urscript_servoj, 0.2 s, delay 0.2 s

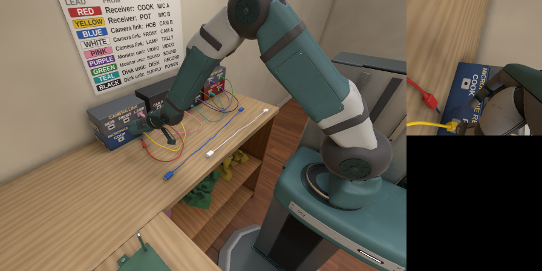R joints 77 40 108 -27 -59, 181 -637 79, -39 -62 -68, 83 -56 4, 16, tips 15 25 124, 16 69 126, 6 43 74. Torso joints 650. Base. Camera 479 -41 540, -59 -52 -62, -66 75 0
servoj([1.3505, 0.6945, 1.8930, -0.4684, -1.0284])
rq_move(213)
set_thumb([0.015, 0.025, 0.124])
set_index([0.016, 0.069, 0.126])
set_middle([0.006, 0.043, 0.074])
set_torso([0.650])
set_base([0.000, 0.000, 0.0000])

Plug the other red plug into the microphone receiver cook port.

servoj([1.3391, 0.7808, 1.8796, -0.5484, -1.0970])
set_index([0.015, 0.068, 0.126])
set_middle([0.006, 0.043, 0.073])
